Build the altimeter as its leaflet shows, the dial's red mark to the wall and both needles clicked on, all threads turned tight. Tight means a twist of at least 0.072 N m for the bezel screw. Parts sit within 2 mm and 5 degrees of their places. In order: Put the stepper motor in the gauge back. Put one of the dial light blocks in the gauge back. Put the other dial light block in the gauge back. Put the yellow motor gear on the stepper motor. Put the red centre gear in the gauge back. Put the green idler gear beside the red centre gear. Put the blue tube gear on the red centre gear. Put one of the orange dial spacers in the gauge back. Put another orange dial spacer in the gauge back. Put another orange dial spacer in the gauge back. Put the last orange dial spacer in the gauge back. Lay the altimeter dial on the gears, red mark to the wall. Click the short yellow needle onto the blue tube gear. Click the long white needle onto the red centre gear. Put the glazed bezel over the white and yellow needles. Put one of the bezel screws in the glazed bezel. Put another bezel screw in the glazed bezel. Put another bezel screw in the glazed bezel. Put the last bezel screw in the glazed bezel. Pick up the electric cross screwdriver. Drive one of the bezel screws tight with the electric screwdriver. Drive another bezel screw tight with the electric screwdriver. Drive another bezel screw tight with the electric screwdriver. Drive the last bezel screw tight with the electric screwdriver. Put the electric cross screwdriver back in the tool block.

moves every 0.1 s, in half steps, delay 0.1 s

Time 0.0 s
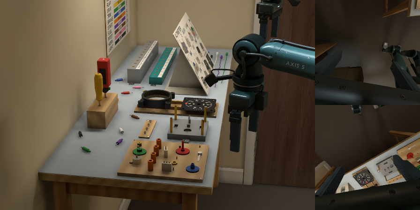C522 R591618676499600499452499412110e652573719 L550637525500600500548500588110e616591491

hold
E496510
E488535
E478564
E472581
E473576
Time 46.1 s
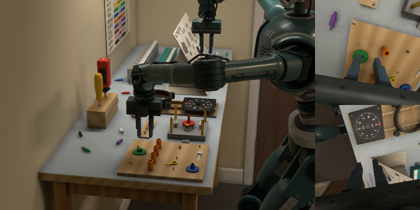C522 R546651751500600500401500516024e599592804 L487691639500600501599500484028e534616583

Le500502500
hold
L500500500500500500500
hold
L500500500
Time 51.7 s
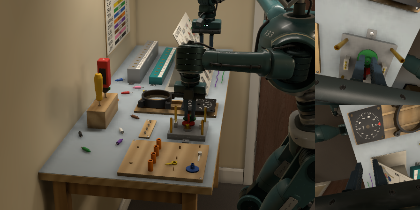C522 R546651751500600500401500516024e599592804 L527694687500600500598500481014e523616616

hold
L500502500500500498510
L500502500500500498509
hold
hold
L500494500e501490504
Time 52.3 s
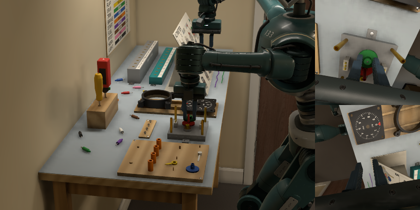C522 R546651751500600500401500516024e599592804 L527695687501600500598500481023e523616616

L500482500
L500462490
L500440476500500500503
L497446450
L498478419500498500500
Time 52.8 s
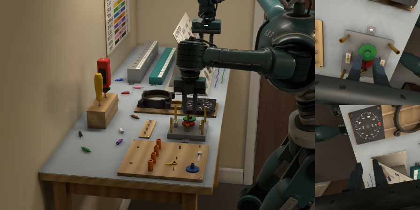C522 R546651751500600500401500516024e599592804 L527689686500600500598500481023e524611612

L499504399e528494404
L498512395
L498510397
L498512397498500500500
L498512397498498500500
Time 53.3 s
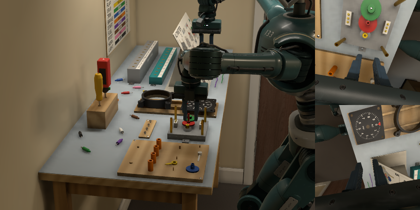C522 R546651751500600500401500516024e599592804 L527685659500600501598500482026e533610586

L498512395e568510411
L498512395e576512414
L498510395e580518425
L498510395e586522432
L498512397498498500500e587524440
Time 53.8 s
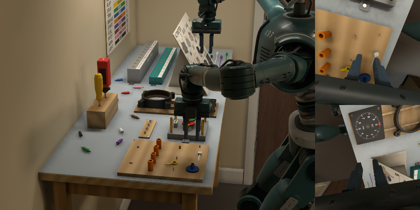C522 R546651751500600500401500516024e599592804 L526688630500600501599500483026e552614562

L500516407
L498526421
L499526447
L498512478
L499502496
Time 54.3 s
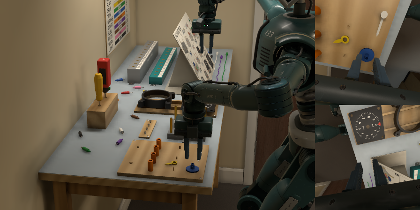C522 R546651751500600500401500516024e599592804 L526694608500600500599500484026e572621550

L500500500
hold
L500508500
L498522500
L498532500
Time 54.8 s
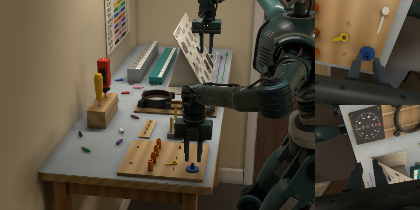C522 R546651751500600500401500516024e599592804 L526695607500600500599500484026e572621550

L498532500
L500522502
hold
L500502500
L500500500500500500474
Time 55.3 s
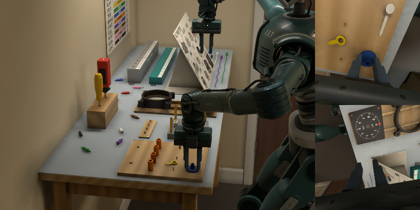C522 R546651751500600500401500516024e599592804 L526701607500600500599500484026e570621551

hold
hold
hold
hold
hold
L500488500
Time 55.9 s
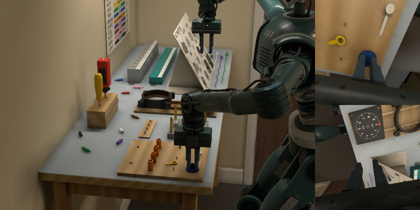C522 R546651751500600500401500516024e599592804 L526701607500600500599500484012e570621551

L499474504
L499464531504500499500
L501460563506500499500
L501466585506500499500e439474533
L501476597508500499500
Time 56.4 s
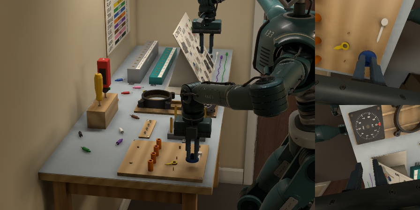C522 R546651751500600500401500516024e599592804 L526694614500600502599500484012e567620553

L499480602510500498500
L500480604510500498500
L500478604510500498500e432478563
L502480603510500498500
L500480604508500499500
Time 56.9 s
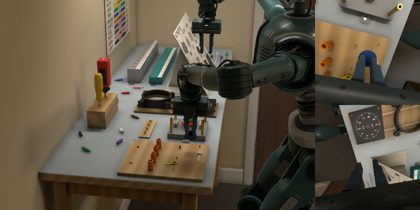C522 R546651751500600500401500516024e599592804 L526688642502600509599500484012e547613567

L499480602510500498500
L500478604512500498500e453490571
L501482599510500498500e458490574
L499496589508500501500e464498573
L500508571e472506562
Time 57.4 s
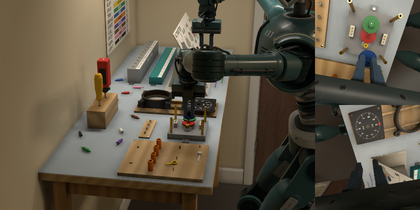C522 R546651751500600500401500516024e599592803 L526682670503598518599499484012e532610588

L499508539504500499500e486506535
L500504512
hold
hold
hold
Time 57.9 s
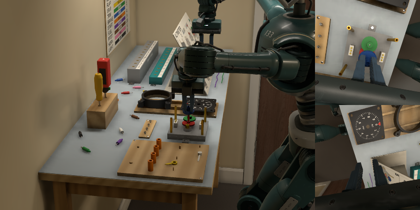C522 R546651751500600500401500516024e599592804 L526683680504598520599500484012e528611596

hold
L500506498
L500510498498500502500
hold
L500502500
hold
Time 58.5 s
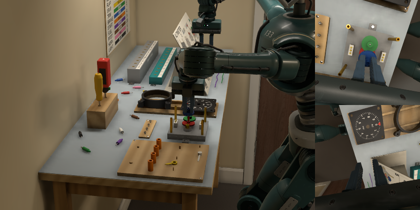C522 R546651751500600500401500516024e599592804 L526685680503598520599500484012e528611596

hold
L500502500500502498500
L502504502
L502504502
L500504500
L500504500
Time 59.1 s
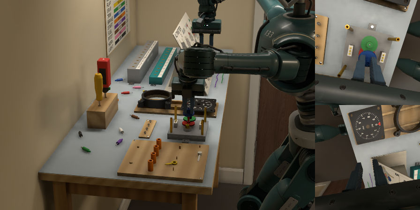C522 R546651751500600500401500516024e599592804 L526685680504598520598500483012e528612596

L500504502
hold
L501504504
hold
L501504504
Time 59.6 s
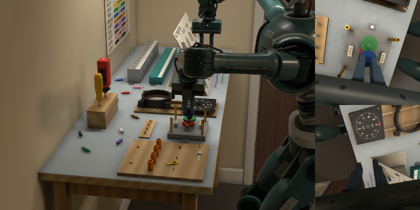C522 R546651751500600500401500516024e599592804 L526685680504598519599500483012e528612597

L501504504
hold
L500500502490500502500
L500500502478500504500
L500500502472500505500
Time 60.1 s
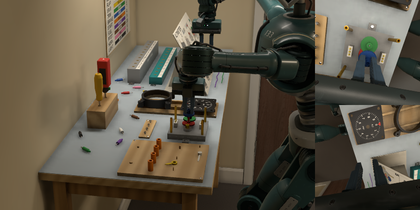C522 R546651751500600500401500516024e599592804 L526686681503599514599500483012e527612599

L500502500474500504500
L500502498486500502500
L500500498
hold
hold
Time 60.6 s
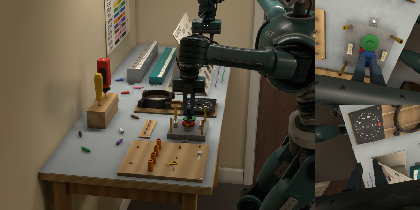C522 R546651751500600500401500516024e599592804 L526686681500600499599500483012e525609609

L500516500
L500532500
L500532500
L500522500
L500512500
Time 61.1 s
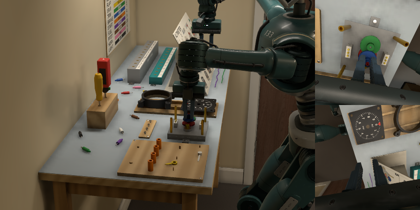C522 R546651751500600500401500516024e599592804 L526691681500600499599500483012e524611610

Le500494502
hold
hold
L500500500500500500510
L500500500500500500508
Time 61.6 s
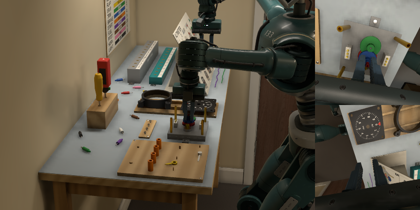C522 R546651751500600500401500516024e599592804 L526693681500600500599500483012e524611610

hold
hold
L500496500
L500478500
L497458496500500500509
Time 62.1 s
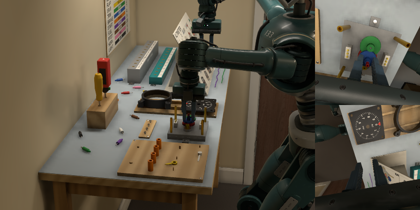C522 R546651751500600500401500516024e599592804 L526692680500600500599500483020e524611610

L486454478
L468460457
L453480437
L444498424e521504431
L444510421e522506437
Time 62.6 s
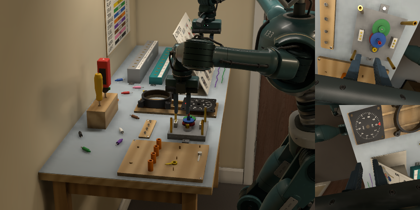C522 R546651751500600500401500516024e599592804 L520683672500600500599500483029e528607600

L444514421e523508443
L444520421e523512447
L444524424500500500500
L452532435
L463536452
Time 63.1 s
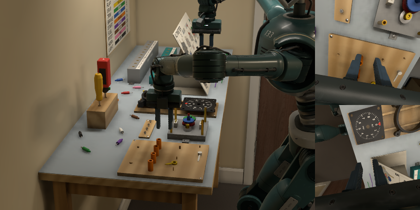C522 R546651751500600500401500516024e599592804 L504687650501600500599499483029e534611584

L481524473
hold
L500500500
hold
L500504500
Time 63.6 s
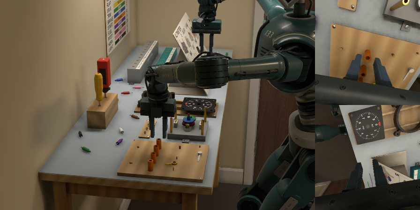C522 R546651751500600500401500516024e599592804 L499692643500600500599499483029e535614581

L500524502
L500544502500498502500
L500534500
hold
hold
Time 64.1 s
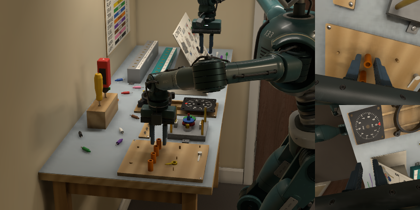C522 R546651751500600500401500516024e599592804 L499699644500600500599500483029e534617582

L500500500500500500479
hold
hold
hold
hold
hold
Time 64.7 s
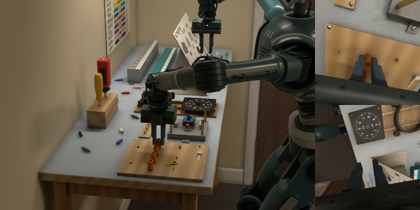C522 R546651751500600500401500516024e599592804 L499699644500600500599500484016e534617582

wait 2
L500488500
L500476502
L506458513e499476506
L513444530e496468513
L521444551e490470524
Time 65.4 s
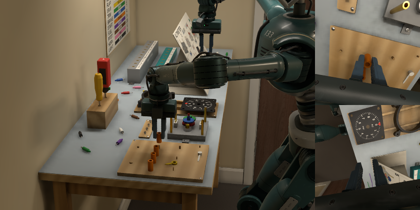C522 R546651751500600500401500516024e599592804 L500692646499600500599501484016e534614582

L528452566e484474537
L531456574e482476546
L531462574e482478548
L528482566500502500500
L524502555
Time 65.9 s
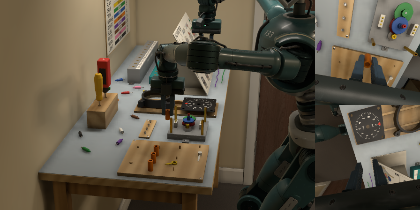C522 R546651751500600500401500516024e599592804 L507680662499600500599501484016e530607593

L514508532
hold
L500500500
hold
hold
L500506498
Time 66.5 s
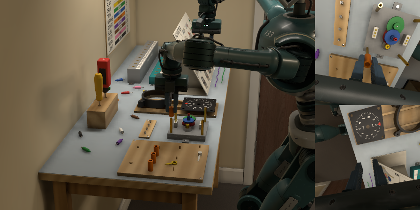C522 R546651751500600500401500516024e599592804 L510681670499600500599501483016e528607599

L500510498
hold
hold
hold
L498506500
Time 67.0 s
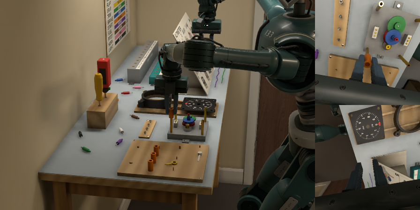C522 R546651751500600500401500516024e599592804 L510682670499600500599501483016e528607599

L498512500
hold
hold
L500500500
hold
L500504500
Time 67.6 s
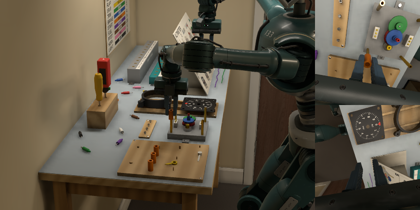C522 R546651751500600500401500516024e599592804 L510683670499600500599501483016e528608599

L500520500
L500536500
L500546500
L500564500e493524509
L498562498
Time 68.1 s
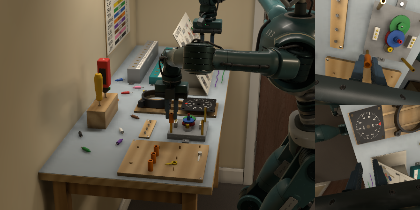C522 R547651751500600500401500516024e599592804 L510687670499600500599501483016e527610600

L500530500502498502500
L498516500
L498504500500500500500
hold
hold
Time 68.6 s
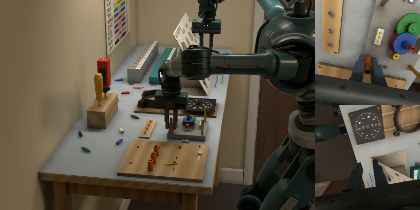C522 R546651751500600500401500516024e599592804 L510696670499600500599501483016e526614601

hold
hold
L500500500500500500510
L500500500500500500508
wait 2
L500482500
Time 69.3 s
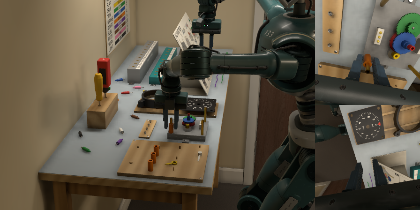C522 R546651751500600500401500516024e599592804 L510696670499600500599501483024e526614601

L500450500
L496434489500500500505
L491442471
L483468450e519482458
L475494429e523496447
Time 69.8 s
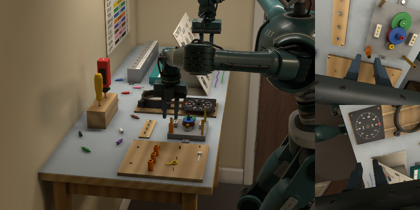C522 R546651751500600500401500516024e599592804 L509686668499600500599501483029e528609596

L473512417e528508438
L473518415e529512442
L471518416e531512444
L471518414e530516450
L474522423e526514461
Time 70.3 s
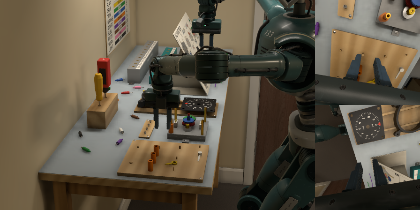C522 R546651751500600500401500516024e599592804 L502686645500600501599501483029e536611580

L481530438
L487526462
L493514485
hold
hold
